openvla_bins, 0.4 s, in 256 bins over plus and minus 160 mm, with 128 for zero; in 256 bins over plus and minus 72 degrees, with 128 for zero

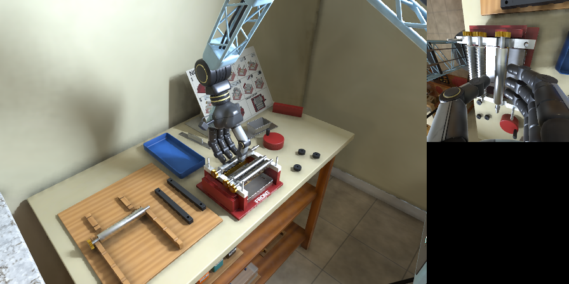R 68 39 931, 25 90 35, -63 -12 77, 31, tips 0 -28 176, 30 26 178, 0 26 178, -30 26 178. Base. Camera 697, -3 -81 -59

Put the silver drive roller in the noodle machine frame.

135 133 122 127 128 128 53 128 128 128 128 128 128 128 128 128 128 128 128 128 128 128
